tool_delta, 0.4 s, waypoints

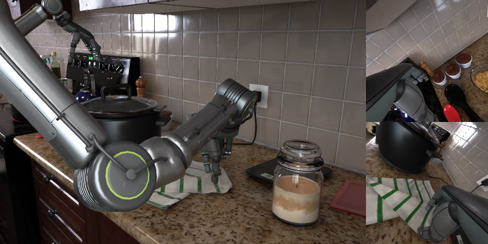R 76 354 798, 1 100 -1, -19 1 98, 29, tips 18 23 148, 18 87 149, 8 52 88, -12 48 79, -26 46 71. L -431 96 1428, 0 100 0, -74 0 -68, 114, tips 18 13 147, 25 -124 148, 5 -124 149, -15 -125 145, -33 -123 122. Camera 403, 0 26 97, 100 0 0

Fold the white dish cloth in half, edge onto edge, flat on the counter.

R506498499499501522492t500508499i500493499m500500500r500499500l501500499 L500500500500500500500
